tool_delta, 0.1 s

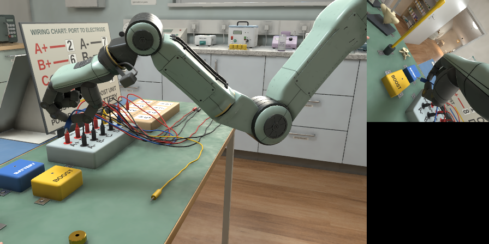R -252 217 678, -25 93 26, -97 -23 -9, 0, tips 23 45 128, 24 69 130, 8 54 76, -13 52 67. Base. Camera 1084, 0 30 95, 100 -1 0

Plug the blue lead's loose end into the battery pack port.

R498537502492476482500t501508496i502492495m500499501r500500500 B500500500
